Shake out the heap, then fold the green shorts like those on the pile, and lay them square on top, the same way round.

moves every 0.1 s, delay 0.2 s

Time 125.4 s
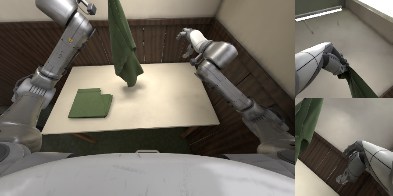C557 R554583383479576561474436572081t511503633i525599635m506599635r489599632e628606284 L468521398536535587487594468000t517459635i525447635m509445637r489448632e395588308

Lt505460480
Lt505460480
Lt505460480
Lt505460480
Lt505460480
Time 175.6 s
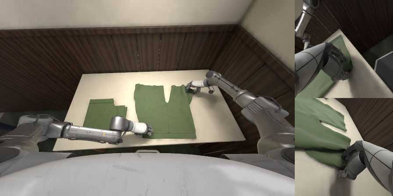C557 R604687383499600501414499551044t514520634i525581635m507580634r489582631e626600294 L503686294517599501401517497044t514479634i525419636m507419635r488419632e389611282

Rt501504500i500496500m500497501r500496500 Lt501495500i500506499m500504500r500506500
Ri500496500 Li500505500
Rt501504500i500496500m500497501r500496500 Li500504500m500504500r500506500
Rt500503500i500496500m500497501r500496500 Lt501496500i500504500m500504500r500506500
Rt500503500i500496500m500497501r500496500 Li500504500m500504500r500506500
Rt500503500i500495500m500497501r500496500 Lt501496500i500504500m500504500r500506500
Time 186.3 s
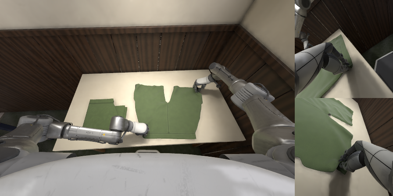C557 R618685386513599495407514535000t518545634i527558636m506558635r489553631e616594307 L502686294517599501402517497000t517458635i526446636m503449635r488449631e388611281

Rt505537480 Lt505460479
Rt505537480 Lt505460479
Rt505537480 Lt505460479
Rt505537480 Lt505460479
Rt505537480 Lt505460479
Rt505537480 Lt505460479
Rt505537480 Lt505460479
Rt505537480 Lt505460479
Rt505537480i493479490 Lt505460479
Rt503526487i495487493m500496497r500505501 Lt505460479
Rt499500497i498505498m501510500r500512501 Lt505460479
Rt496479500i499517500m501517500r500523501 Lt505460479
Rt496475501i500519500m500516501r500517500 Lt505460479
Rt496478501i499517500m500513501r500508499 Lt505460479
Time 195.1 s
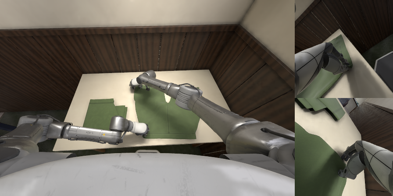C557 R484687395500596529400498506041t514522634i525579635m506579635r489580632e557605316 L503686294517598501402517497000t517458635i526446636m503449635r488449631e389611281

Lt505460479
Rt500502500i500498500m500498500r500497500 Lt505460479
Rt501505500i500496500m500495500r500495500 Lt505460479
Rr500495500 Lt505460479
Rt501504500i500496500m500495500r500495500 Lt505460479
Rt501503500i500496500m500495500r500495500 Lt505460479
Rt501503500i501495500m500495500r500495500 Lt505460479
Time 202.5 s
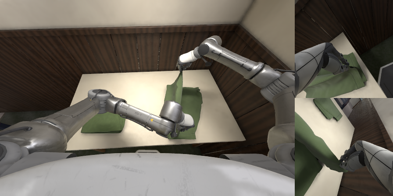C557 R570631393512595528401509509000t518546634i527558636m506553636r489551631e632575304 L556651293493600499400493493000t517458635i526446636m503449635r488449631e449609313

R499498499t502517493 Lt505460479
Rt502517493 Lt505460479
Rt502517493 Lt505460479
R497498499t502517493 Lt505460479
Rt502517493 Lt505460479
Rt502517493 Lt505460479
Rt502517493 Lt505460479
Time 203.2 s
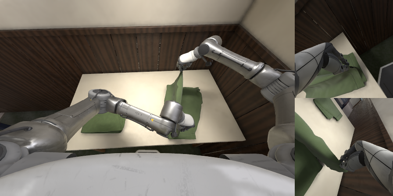C557 R570630393512595528401510509000t518546634i527558636m506553636r489551631e632575304 L556651293493600499400493493000t517458635i526446636m503449635r488449631e449609314

Rt502517493 Lt505460479
Rt502517493 Lt505460479
Rt502517493 Lt505460479
R503500499t502517493 L501500499t505460479
R508501499t502517493 L505501499500500501500t505460479
R514503498t502517493 L509502498500500502500t505460479
R520506498t502517493 L512504498500500502500t505460479
R524510498t502517493 L515506498500501503500t505460479
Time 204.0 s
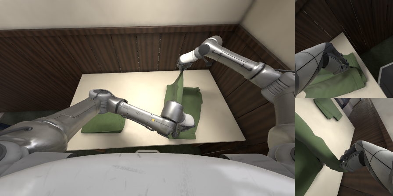C557 R571631393512595528401510509000t518546634i527558636m506553636r489551631e632575303 L557652293492600499401492493000t517458635i526446636m503449635r488449631e451609313

R527512498t502517493 L517507499500501503500t505460479
R527513498t502517493 L517507499500500503500t505460479
R526515497t502517493 L516507498500500503500t505460479
R524517497500500500500t502517493 L515508499501500502500t505460479
R524519498t502517493 L515510499501500502500t505460479
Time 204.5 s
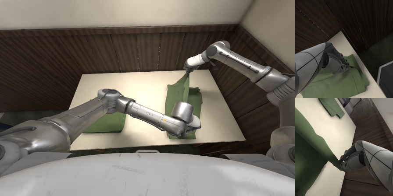C557 R585637392512595528401510509000t518546634i527558636m506553636r489551631e636576298 L565656293486599499401486494000t517458635i526446636m503449635r488449631e462608313

R523521498t502517493 L514511499500500503500t505460479e521492501
R522522497500500501500t502517493 L514511498500500503500t505460479e522484506
R521523497t502517493 L514512499500500502500t505460479e522482507
R520523497t502517493 L514512499500500502500t505460479e522483505
R519524497501500500500t502518493 L513513499500499502500t505460479e521489499
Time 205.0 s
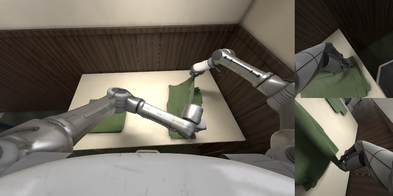C557 R597647392511595528401509509000t518546634i527558636m506553636r489551631e637580295 L573661293481598499402481494000t517458635i526446636m503449635r488449631e473605313

R518525497t502518493 L512514499500499502500t505460479e519497493
R515526497500499501500t502517493 L511515499500500502500t505460479
R512527497t502517493 L509516498500500502500t505460479
R510525497t502518493 L507516499500500502500t505460479
R508522497501500500500t502521491i496486494m499492496 L506515499t505460479
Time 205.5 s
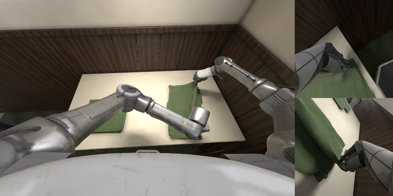C557 R609663391508595528401506508000t518546634i527558636m506553636r489551631e634587295 L581670293475597498403475494000t517458635i526446636m503449635r488449631e483600312

R505517498t502521491 L504512499t505460479
R503512498500500500500t502517493i496488495m500493496 L501508499501500501500t505460479
R500506498t502517493 L500504498t505460479
Rt502517493m500493497 L500501499500500500500t505460479
Rt502517493 Lt505460479
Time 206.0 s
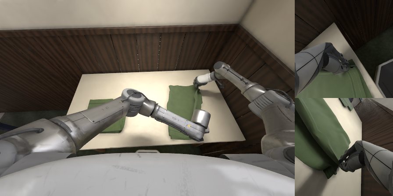C557 R613675390507596529400505508000t518546634i527558636m506553636r489551631e628592297 L584678293472596498404472494000t517458635i526446636m503449635r488449631e488602307

Rt502517493 Lt505460479
Rt502518493 Lt505460479
Rt502518493 Lt505460479
Rt502518493 Lt505460479
R499498499t502518493 Lt505460479
R500499499t502518493 Lt505460479
R500502498t502518493 L499502499t505460479
R500504498t502518493 L500504499t505460479
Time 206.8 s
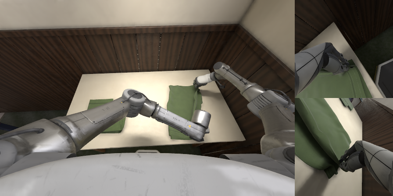C557 R613676390507596528400505508000t518546634i526558636m506553636r489551631e628593297 L584678293472596498404472494000t517458635i526446636m503449635r488449631e489603307

R500504498t502518493 L500504499t505460479
R500504498t502518493 L500504499t505460479
R500504498t502518493 L500504498t505460479
R500504498t502518493 L500504498t505460479
R500504497t502518493 L500504498t505460479
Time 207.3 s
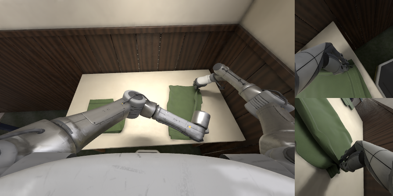C557 R614679390507596528400505508000t518546634i526558636m506553636r489551631e627594297 L585681293472596498404472494000t517458635i526446636m503449635r488449631e489603306

R500504497t502518493 L500503499t505460479
Rt502518493 Lt505460479
Rt502518493 L499500499t505460479
Rt502518493 Lt505460479
Rt502518493 Lt505460479
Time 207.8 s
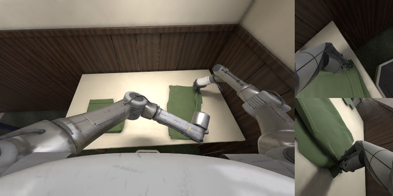C557 R615681390507596528400505508000t518546634i526558636m506553636r489551631e625595298 L585683293472596498404472494000t517458635i526446636m503449635r488449631e490604305

Rt502517494 Lt505461480
Rt500508497i498496498m500501499r500507501 Lt503473488i496511495m503501498r500495501
Rt498489500i499511500m500511499r500515501 Lt499500497i499491500m503486501r500484502
Rt496477500i500519500m501524500r500527502 Lt497519499i500482499m502477501r500475502
Rt496474500i499518499m500521499r500519500 Lt496524500i500478500m502473501r501477500
Rt497484500i499513499m500516500 Lt497521501i499480500m501482500r501486498
Rr500505499 Lt499508500i499490500m501493499
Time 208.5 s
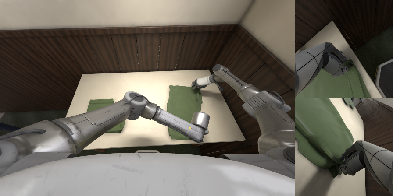C557 R615681390507596528400505508024t515531634i526572636m506570636r489573633e625595298 L585683293472596498404472494018t516467634i525433635m505431636r488429633e490604305

Rt500499500i500502500 Lt500501500i500498499r500498499
Lm500501500
hold
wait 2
R502496498500501498500 L501495499500500498500
R506494498500501496500e504494501 L503491499500500497500
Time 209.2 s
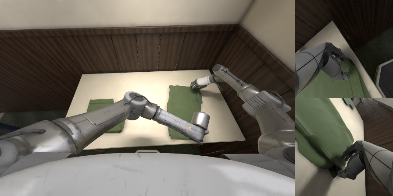C557 R615681390507596529400505508044t514521634i525580635m506581635r489581632e625595298 L585683293472596498404472494043t514479634i525420635m506420635r489420631e490604305

R509491498500502494500e508491500 L503487498501500496500
R509487497500503493500 L502483499501499494500
R506480497499503493500 L500478499501497492500
R502475497497503494500 L497476499501494490500
R500473497497504496500 L495476499501492490500
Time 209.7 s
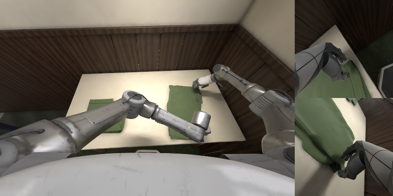C557 R618679389515595528401512510043t514521634i525580635m506581635r489581632e630591296 L587678292477597499403477494043t514479634i525420635m506420635r489420631e488604306

R499475496497505498500 L493478499501491491500e481507503
R498478496498505500500 L491481499502490492500e483502506
R496481496498504502500 L488483500502490493500e484499508
R495483495498504504500 L483484500502490494500e481503505
R492484495498504504500 L479486500502490495500e477509500
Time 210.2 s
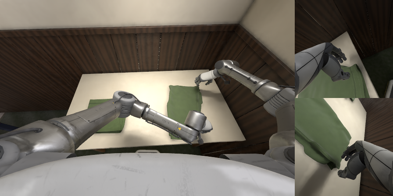C557 R620665388524595521404520518043t514521634i525580635m506581635r489581632e637584293 L586665293496600500402496478043t514479634i525420635m506420635r489420631e477608309

R490485495497505503500 L474487500502490495500e474512497
R488486495497505503500 L472488501502489495500e472513495
R488489495498504503500 L472491501502490495500e472512494
R489492495499503503500 L474493501502492496500e475510495
R491495496499503502500 L479496501502494497500
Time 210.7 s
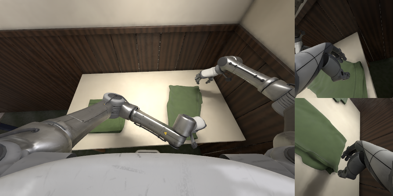C557 R615657385519597515404515525043t514521634i525580635m506581635r489581632e640580291 L575658293507600503409508460043t514479634i525420635m506420635r489420631e463613309

R493497497499502501500 L485498500501496498500
L491499499
R498498498
hold
hold
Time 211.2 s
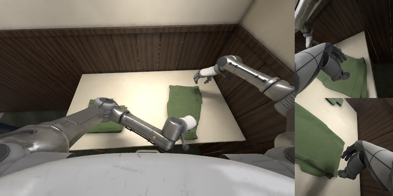C557 R612655384517598512405513529043t514521634i525580635m506581635r489581632e641579290 L566655294513599506414514451043t514479634i525420635m506420635r489420631e453617306

R494499499500502501500t500499500i500502500m500501500r500502500 L496499500
R489499499501505502500t499495500i500505500m500505500r500505500 L493498500
R483499498501508503500t499493500i500508500m500508500r500508500 L489497501
R478498498501510504500t499494500i500506500 L486496501
R474499497501513505500 L483496502501500499500
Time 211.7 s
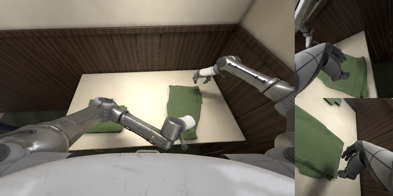C557 R609655384516598512406511532047t513519634i525582635m506582635r489583632e641580289 L564655295512599506414514451043t514479634i525420635m506420635r489420631e452617306

R472500496502514505500 L481496502e482495505
R472500495502515505500 L480496502
R473500494502515505500e500511492 L480496503500501500500
R474500493502515506500e499513491 L481496503
R475501492502515506500 L481496503500501500500
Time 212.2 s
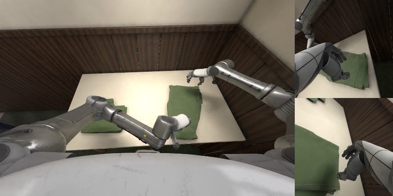C557 R596656383510599511416503554059t513514634i525588635m506589635r489589632e642584286 L555653296513599507414515452043t514479634i525420635m506420635r489420631e443615308

R476501492502515506500 L480496503
R477501491502515506500 L480496504500500499500
R480502490502515505500 L481497504
R481502490502515505500 L481498503501501500500
R483502489502515506500 L480498503501501500500
